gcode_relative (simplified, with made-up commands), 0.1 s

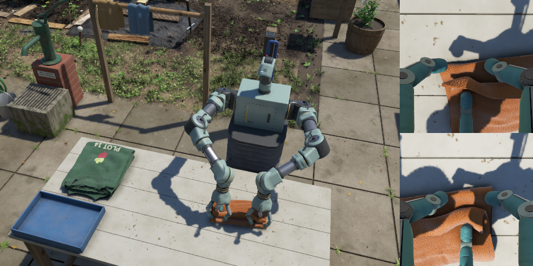R 645 -89 43, 23 0 -97, -49 -87 -11, 57, tips 0 -36 147, 32 18 146, -31 18 147. L 630 100 42, 23 0 -97, 49 -86 11, 57, tips 0 36 146, 32 -18 146, -32 -19 146. Base. Camera 1659 89 1523, -71 -19 -68, -27 96 1

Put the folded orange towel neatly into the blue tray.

T1 G91 G1 X2.8 Y0.2 Z1.1 A-0.1 B-1.1 C0.2 S56.2
T2 G91 G1 X2.5 Y-0.2 Z1.6 A0.1 B-1.2 C0.0 S56.6
